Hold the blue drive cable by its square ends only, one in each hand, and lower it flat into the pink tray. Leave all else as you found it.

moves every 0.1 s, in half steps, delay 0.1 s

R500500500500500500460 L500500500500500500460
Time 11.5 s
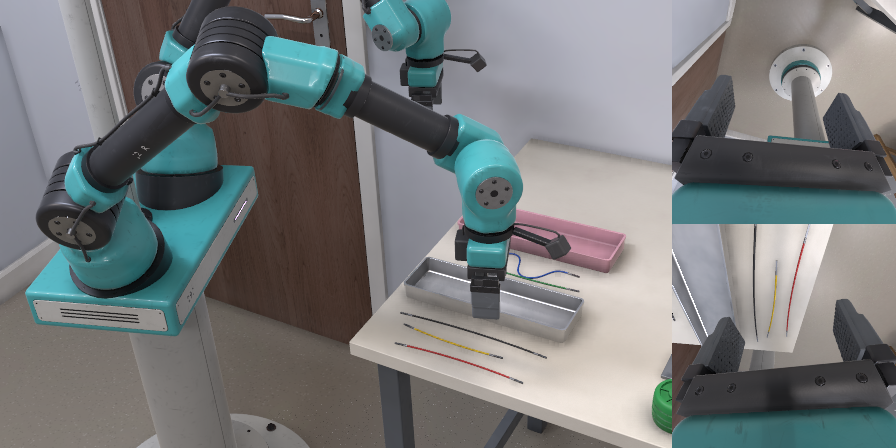C534 R533724534500600500478500402094 L520719673501600500477500403094

R504502504500502500460 L502502492500500500460
R510502510500502502460 L506506478500498498460
R520506522502506506460 L515512450500496494460
R533510535504510508460 L525518420498496492460
R541514545504512510460 L528522402498494490460
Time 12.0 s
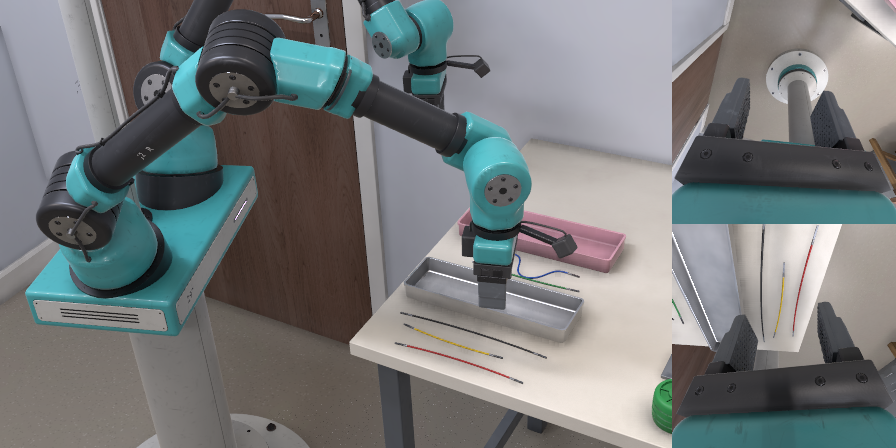C534 R536725538497600501475500403059 L523721666503600500479500402060

R543512545504512510460 L528522402498494488466
R543514545504512508500 L530522399498494488500
R543514547504512508500 L530522397498494488500
R543514545504512510500 L530522399498494488500
R543514545504512510500 L528522400498494490500
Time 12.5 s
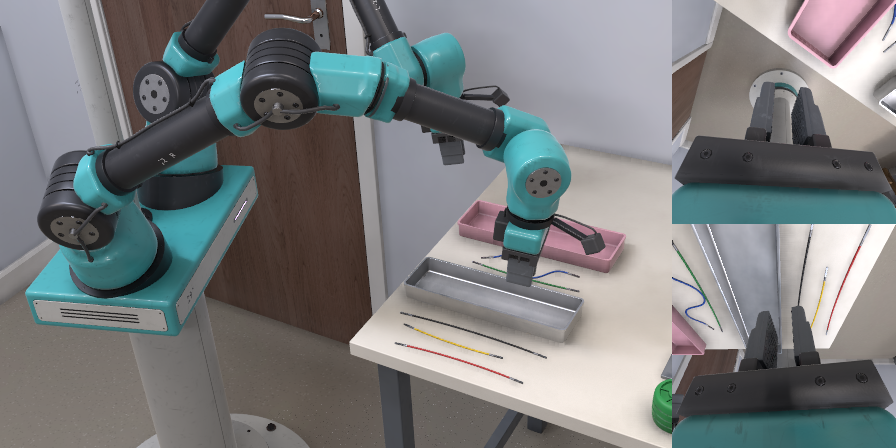C534 R547729550489599506463501407015 L531727638514599499485501401022

R541514545504514510500 L528522400498494490500
R541516545504514510500 L530522397498494488500
R541522545504512508500 L530528399498494488500
R539526541504512508500 L528532404498494488500
R533530533504512508500 L523540422498496492500
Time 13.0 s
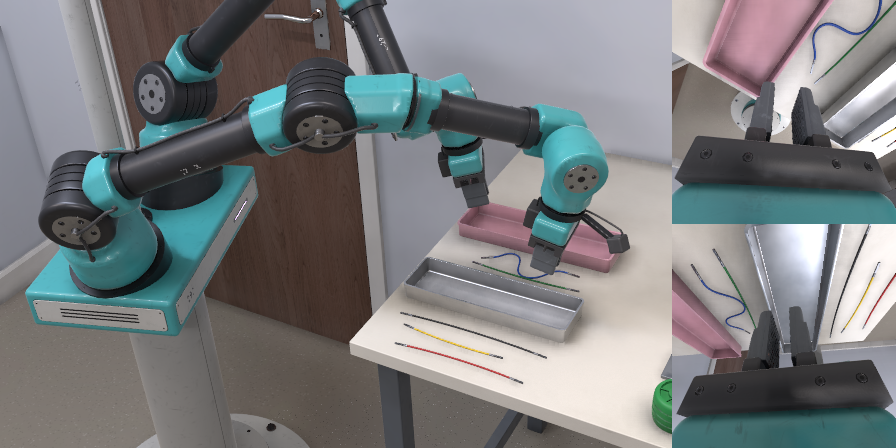C534 R558733563481598511453501412015 L539733611523597499490501400022

R524530526502510508500 L517548448498498496500
R516522518502506504500 L510544472
R510516512502504502500 L504532486
R506508506 L502516494
hold
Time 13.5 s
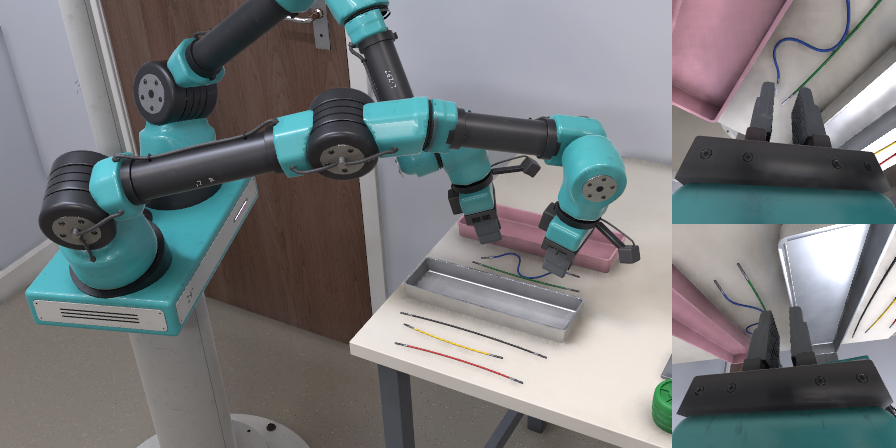C534 R563739568477596515446500416015 L542744600526597498492500400022

hold
L500500500500500500492
L500506504500498500500
L500512506
L500522506500498500500
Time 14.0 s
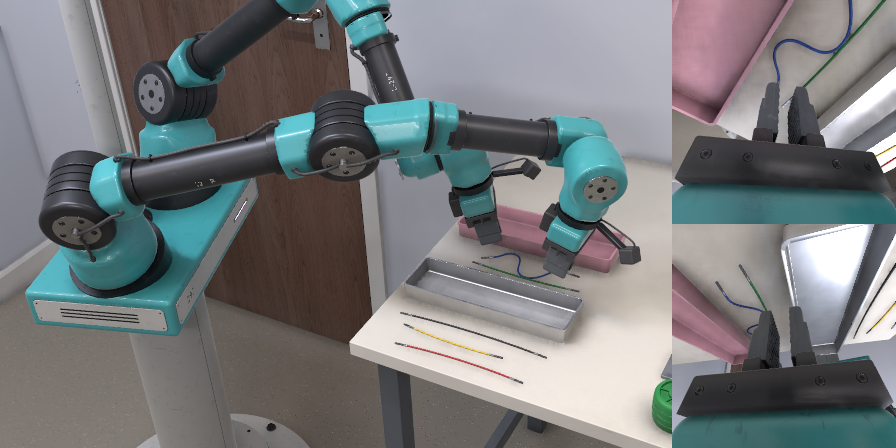C534 R564740568477596515446500416015 L542745601526597498493500400014

L500530504500496500500
L500528504
L500518502
hold
hold
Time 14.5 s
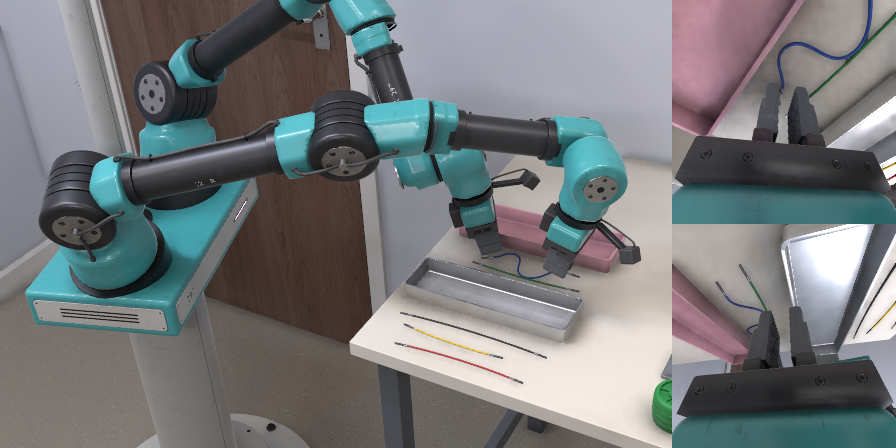C534 R564740568477596515446500416015 L542751602526597499495500400014

hold
L500502500
L502504500500502500500
L502508500
L502510500
L500512500
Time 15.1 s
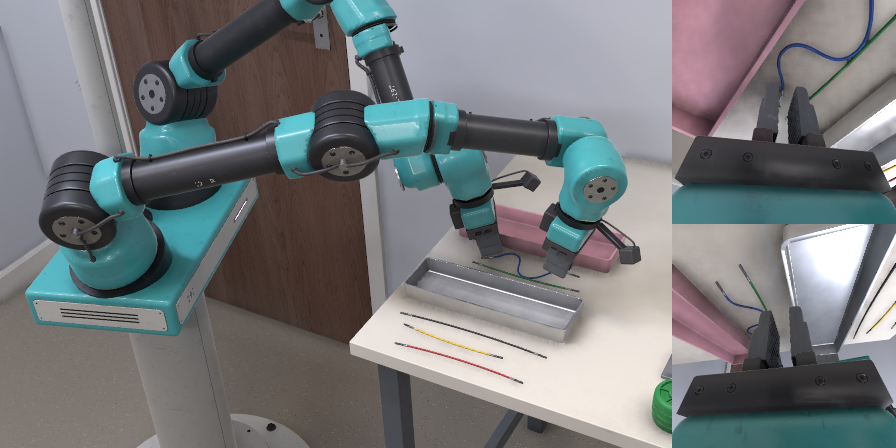C534 R564740568477596515446500416015 L542751602526597499494500400014

L500510500
L500510500
L500508500
L500508500
L500508500
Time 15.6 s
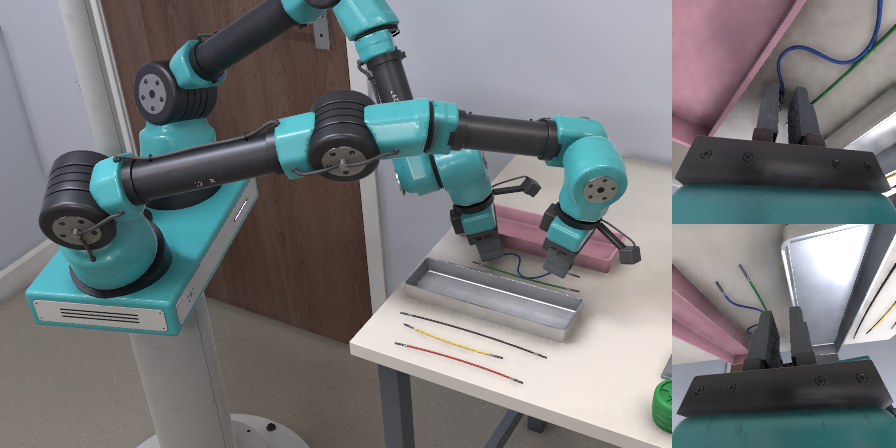C534 R564740568477596515446500416015 L542754602526597499494500400014

L500508500
L500506500
L500500500
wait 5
L500500500500500500486
hold
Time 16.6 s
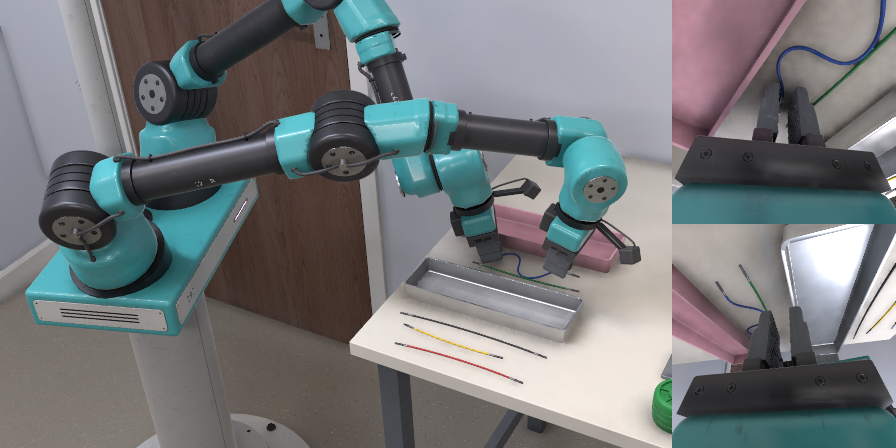C534 R564740568477596515446500416015 L542755602526597499494500400014

hold
hold
hold
hold
R498502506 L498492500498500500500
R496502512500502500500 L494486502
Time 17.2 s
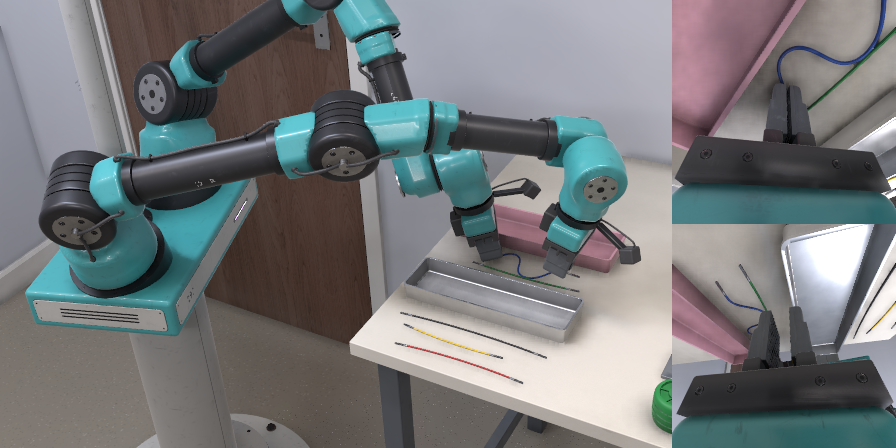C534 R564740569477596515446500416015 L542755602526597498494500400001

R494504524500504498500 L480484510496502498500
R493506532500506498500 L464486517496504496500
R491508538498506500500 L456490521494504496500
R491508536498506500500 L454498521494502498500
R491506532500506498500 L460502521494502498500
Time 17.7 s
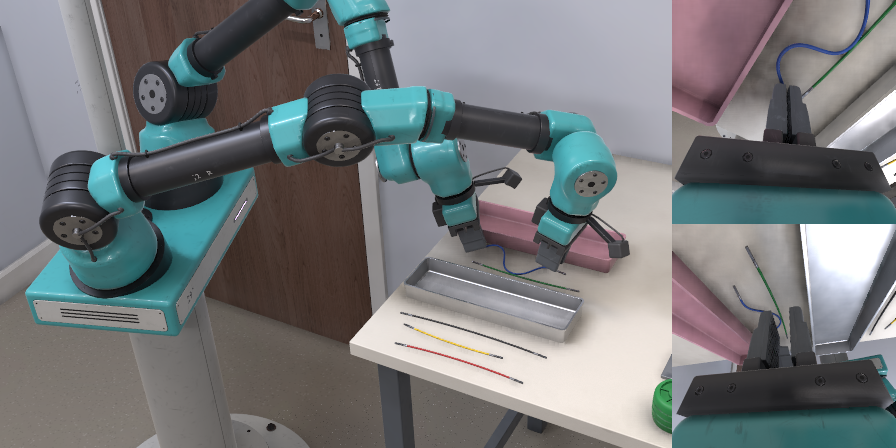C534 R561741576478596515443500418015 L534751605528596494492496400001

R492504524 L468502515
R496502516500502500500 L478502510
R498504510500502500500 L488502506498500500500
hold
L498502500
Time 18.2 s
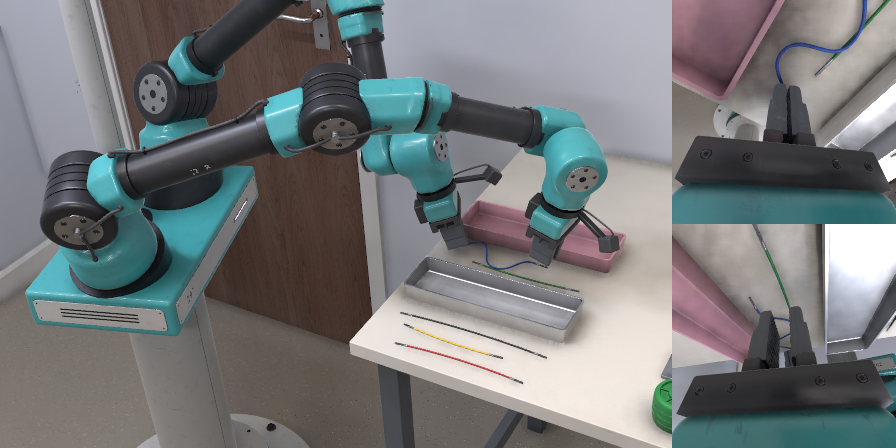C534 R560742581480597516440500420015 L528752608529595491491494401001

R500500500
hold
hold
R500500508500500500495
R498500518
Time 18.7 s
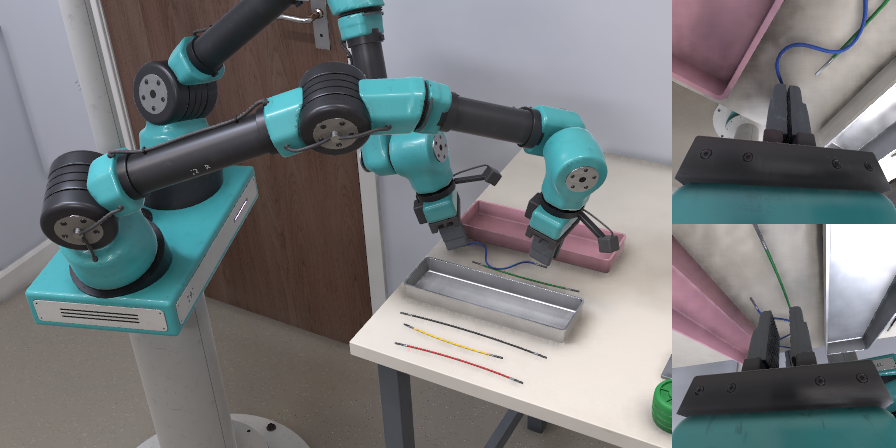C534 R560742581480597516440500420013 L528752608529595491491494401001

R497502534500496500500
R497506546
R499518550500496500500
R499530540500496500500
R498534528500496500500
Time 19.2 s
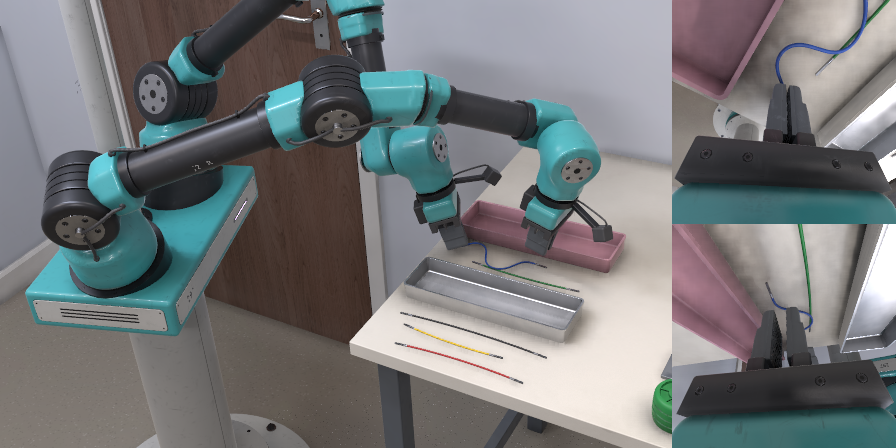C534 R559745592479597515443500418009 L528752608529595491491494401001

R498528520
R500520512
R500512506
R500506502
hold
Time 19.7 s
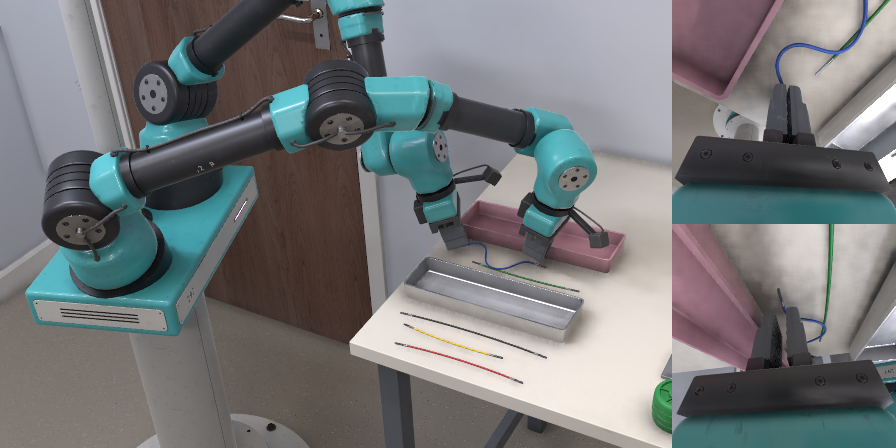C534 R559751596479597515444500417009 L528752608529595491491494401001

R500500500
hold
R500500500500502500500
R500504500500508500500
R500506500500512500500
R500508500500510500500
R500510500
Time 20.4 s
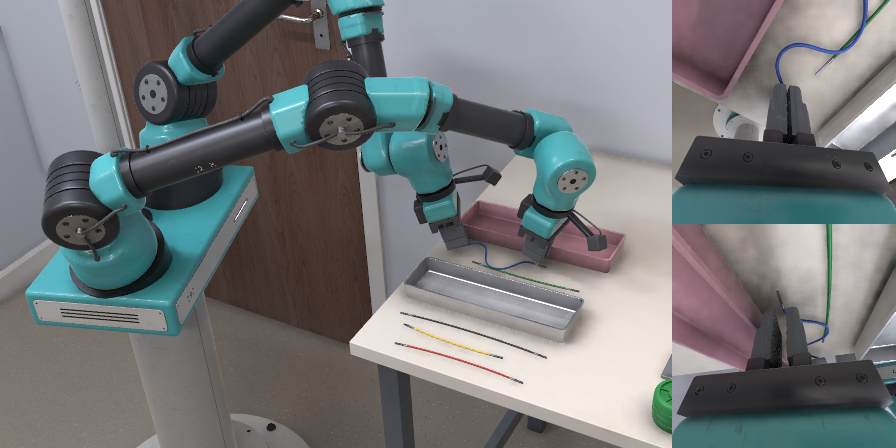C534 R559752596480597515441500420009 L528752608529595491491494401001

R500512500
R500510500
R500508500
R500508500
R500508500
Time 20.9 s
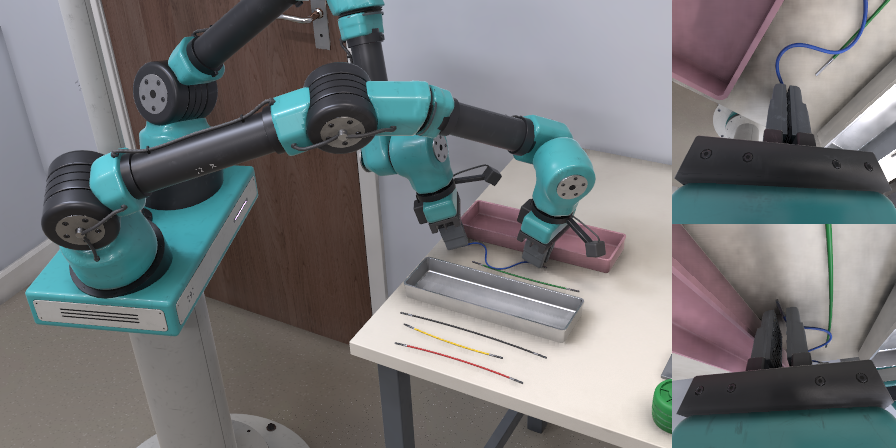C534 R559755596480597516438500421009 L528752608529595491491494401001

R500506500
R500506500
R500508500
R500500500
hold
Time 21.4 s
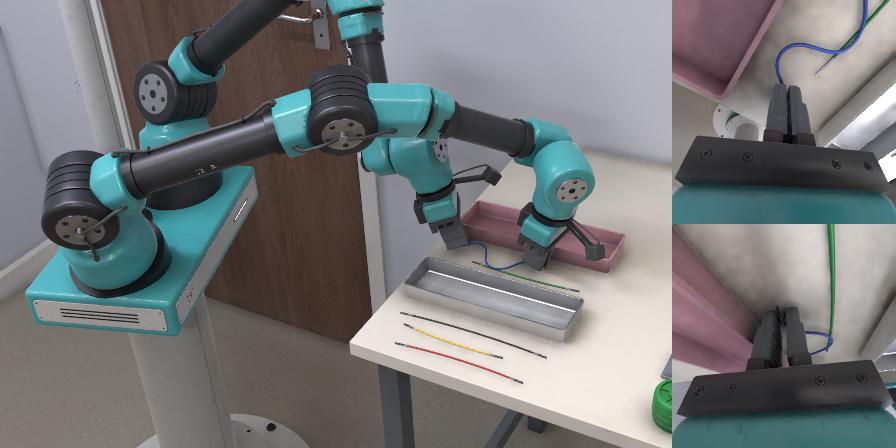C534 R559756596480597516438500421009 L528752608529595491491494401001

hold
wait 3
R500500500500500500491
hold
hold
hold
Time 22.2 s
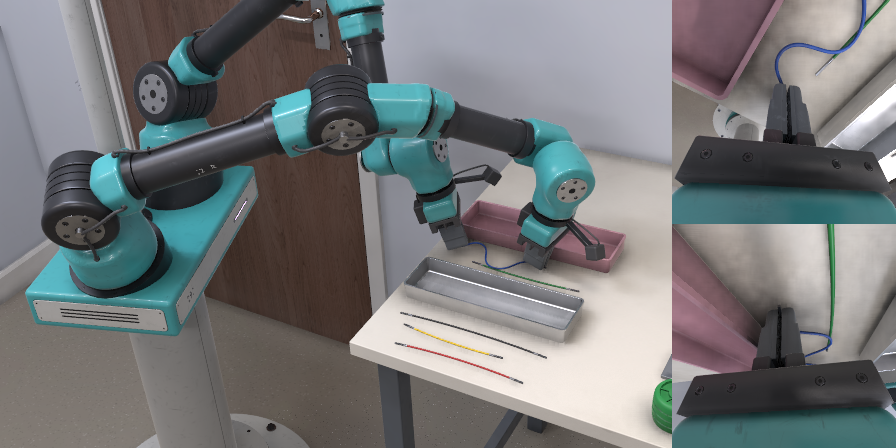C534 R559756596480597516438500421002 L528752608529595491491494401001

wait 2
R500490500 L500490500
R500476500 L500476500
R500452498502502498500 L502454502500502500500
R502434498504506496500 L506440508502504500500
R514432508504508494500 L520438520502506500500
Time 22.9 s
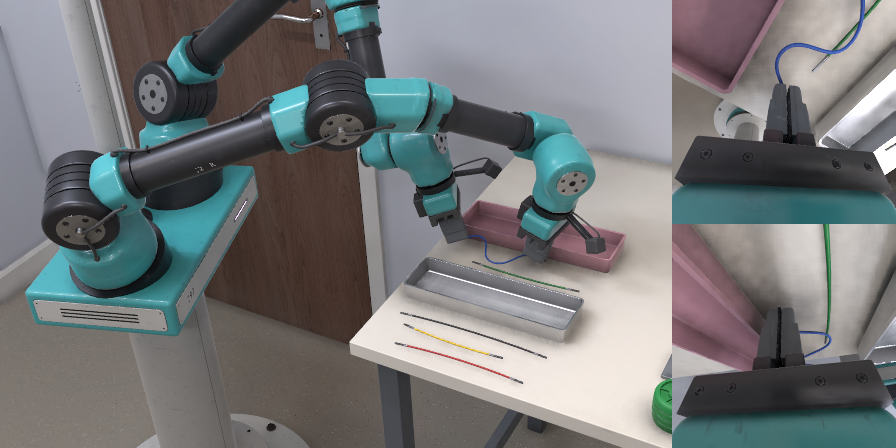C534 R559753596480597516438500421002 L528749608529595491491493401001

R528446518504508494500 L537452531502508502500
R542466527506508494500 L551472543502508502500
R551484533506510494500 L559492549502508502500
R553504537504510494500 L563510551504508500500
R549516533504510494500 L557522545504508500500
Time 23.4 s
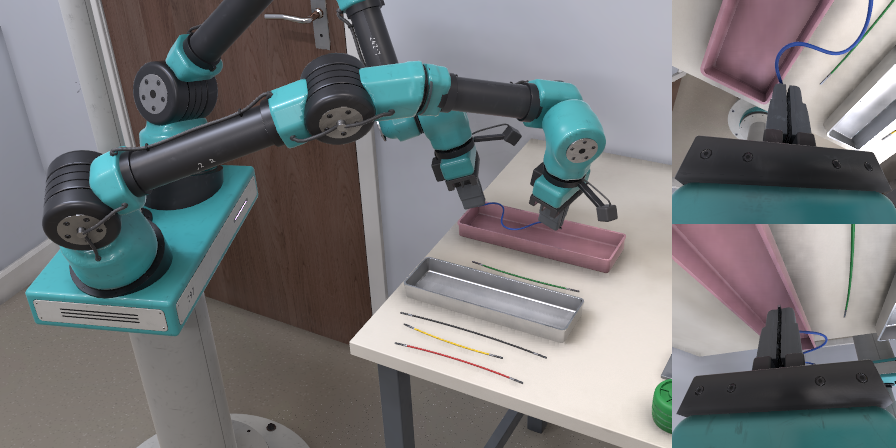C534 R568738601488597522432508427002 L538736618527596490483495402001

R530532519504508494500 L537534529502506500500
R512538506504504496500 L516538514500504500500
R502530498502502498500 L506532506
R500520500 L502520502
R500506500
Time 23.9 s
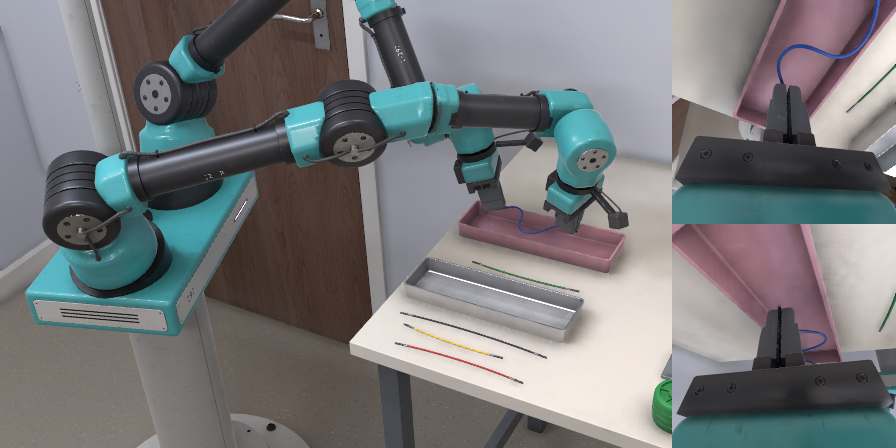C534 R574745605493596526428513432002 L547745625526596491478496402001

hold
R500500500 L500500500
hold
L500502500
R500504502 L500506500
R502510502 L500508500
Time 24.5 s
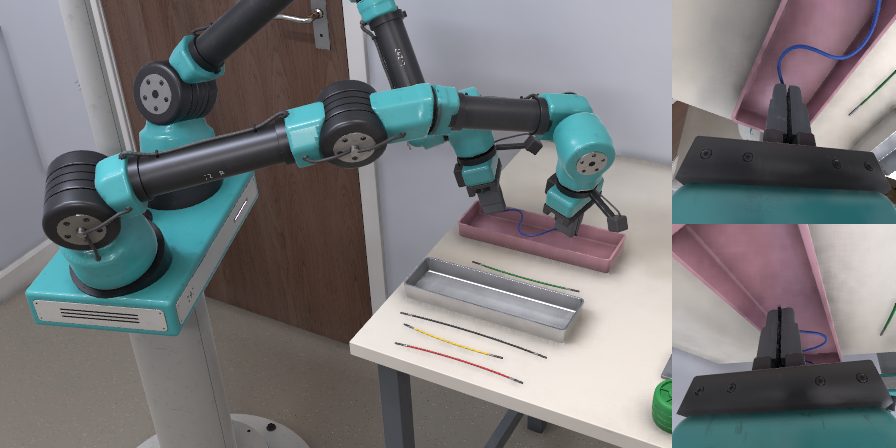C534 R574746605493596526428513432002 L547746625527596491479496402001

R502512502 L500510500
R500510500 L500510500
R500510502 L500512502
R500512502 L500510500
R502512502 L500510500
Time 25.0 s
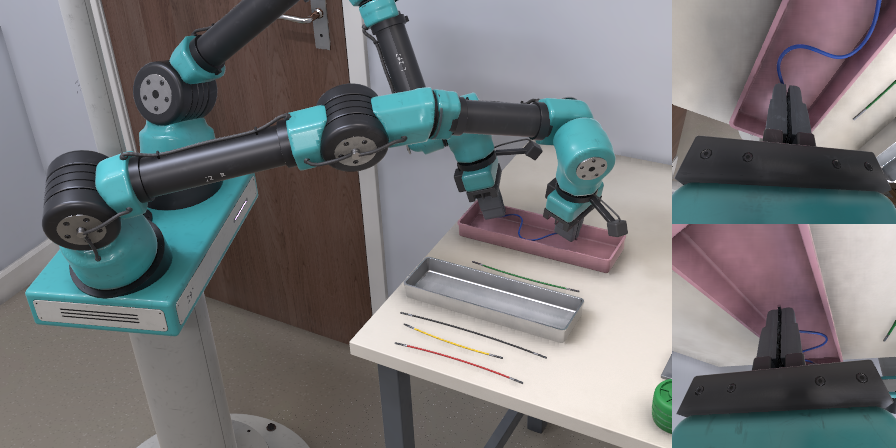C534 R575749606493596526428513432002 L547749625526596491479496402001

R500512500 L500510500
R500512502 L500512500
R500510502 L500512500
R502512502 L500512500
R502510500 L500510500
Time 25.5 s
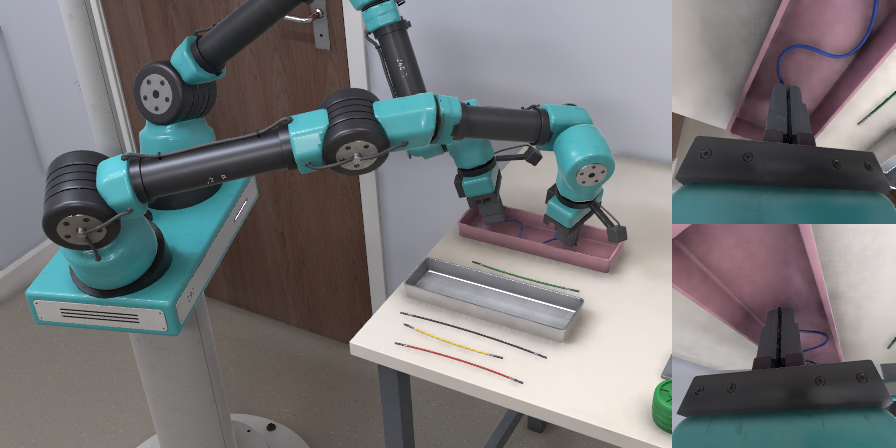C534 R575752606493596526428513432002 L547752625527596491479496402001

R500512500 L500510502
R500510502 L500510502
R500510502 L500510500
R500508500 L500508500
R500508500 L500506500
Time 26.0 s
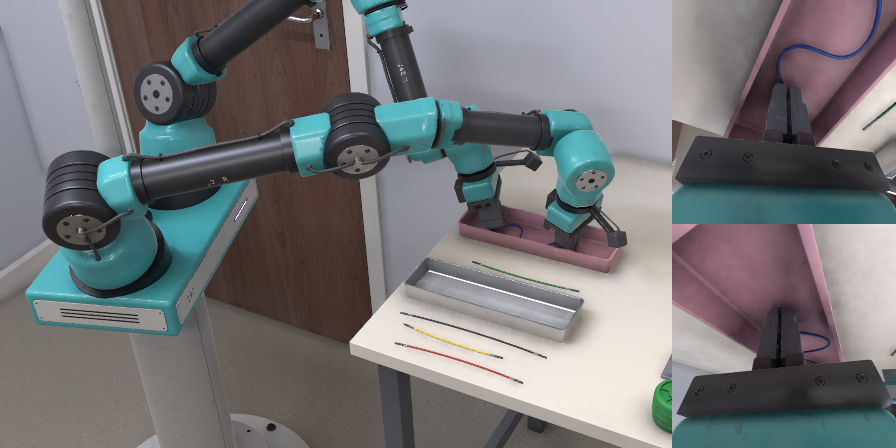C534 R575755607493596526428513432002 L547754625527596491479496402001

R500498500 L500500500
hold
hold
hold
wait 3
R500498500500500500510 L500500500500500500510
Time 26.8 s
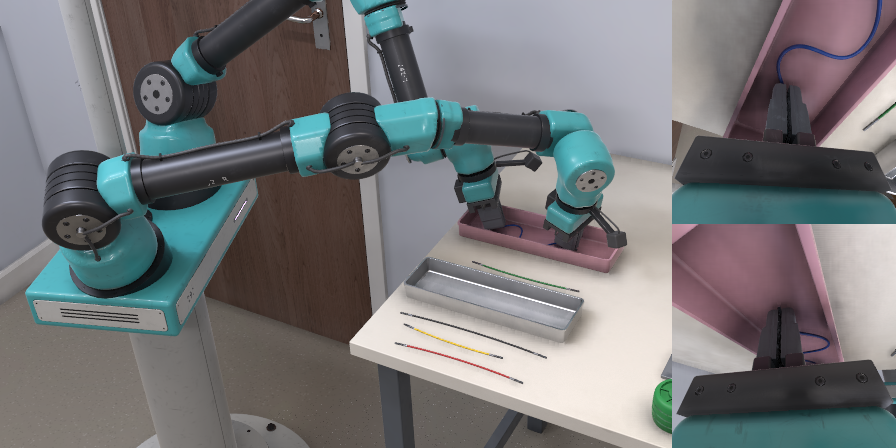C534 R575755607493596526428513432002 L547754625527596491479496402001

R500498500500500500509 L500498500500500500509
hold
L500500500
R500498500 L500498500
R500488500 L500490500
R500474500 L500476500
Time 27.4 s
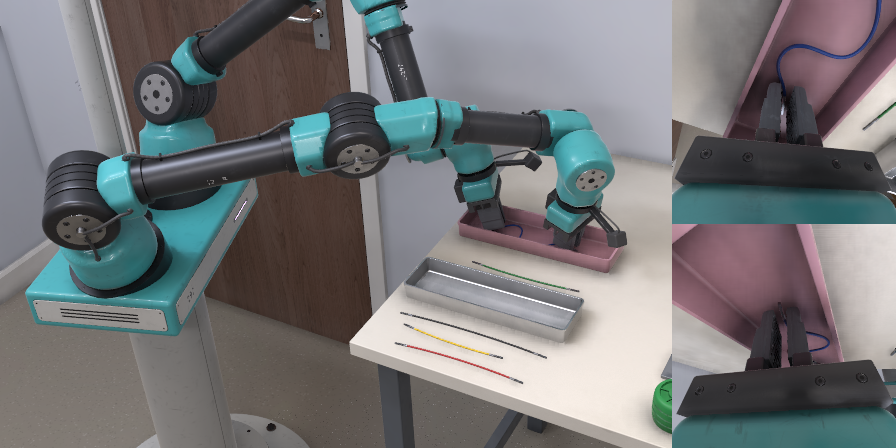C534 R575755607493596526428513432011 L547754625526596491479496402010

R500448500 L500452500
R498426498 L500432502
R490418490 L502424508
R478428478 L502428520
R463444465 L503440540
